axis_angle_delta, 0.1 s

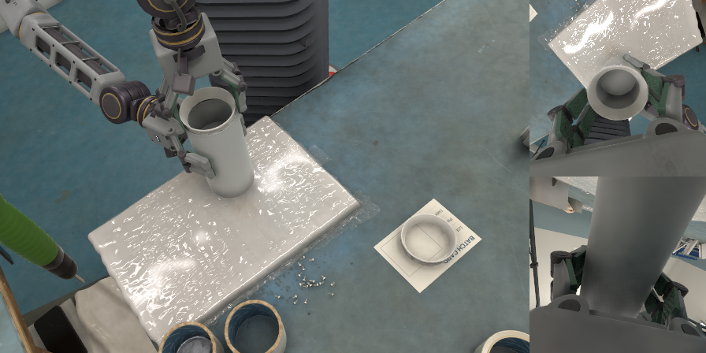R 596 27 112, 41 91 1, -91 41 0, 89. L 593 20 207, 0 0 -100, 47 -88 0, 89. Camera 1044 241 742, -52 -18 -84, -14 98 -12

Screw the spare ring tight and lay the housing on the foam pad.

right position: 0.0 0.0 0.1; rotation: 0.12 0.80 0.59 0.2; gripper: 7.9
left position: 0.0 0.0 0.0; rotation: -0.02 0.00 -1.00 21.5; gripper: 8.0
